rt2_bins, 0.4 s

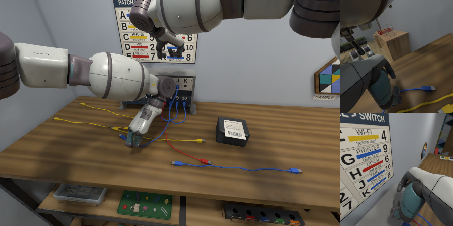R 977 -66 309, 54 9 -84, 17 -99 1, 15, tips 24 34 133, 26 83 135, 9 55 92. L 685 98 41, 7 27 -96, 94 -35 -3, 14, tips 24 -34 133, 26 -82 135, 8 -54 93. Base. Head -5 34. Camera 263 -7 461, 83 -7 -56, -9 -100 0

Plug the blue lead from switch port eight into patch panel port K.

0 128 128 128 128 128 128 224 128 128 128 128 128 128 128 128 128 122 145 141 158 110 92 224 128 128 128 128 128 128 128 128 128 128 128 128 128 128
